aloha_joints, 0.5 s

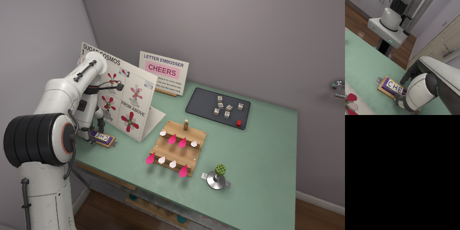R joints -28 41 72 -28 125 162, 509 281 918, 0 0 -100, -100 0 0, 19, tips 22 37 176, 22 96 178, 9 60 103, -14 57 94, -31 56 84. Torso joints 470. Base. Camera 194 -188 1634, 58 23 -78, 37 -93 0
[-0.480, 0.712, 1.254, -0.486, 2.187, 2.820, 0.14, 0.022, 0.037, 0.176, 0.022, 0.096, 0.178, 0.009, 0.060, 0.103, -0.014, 0.057, 0.094, -0.031, 0.056, 0.084, 0.470, 0.000, 0.000, 0.000]

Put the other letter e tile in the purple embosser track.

[-0.481, 0.655, 1.214, -0.683, 2.398, 2.600, 0.14, 0.021, 0.037, 0.176, 0.021, 0.095, 0.178, 0.009, 0.062, 0.106, -0.014, 0.057, 0.094, -0.030, 0.056, 0.084, 0.470, 0.000, 0.000, 0.000]
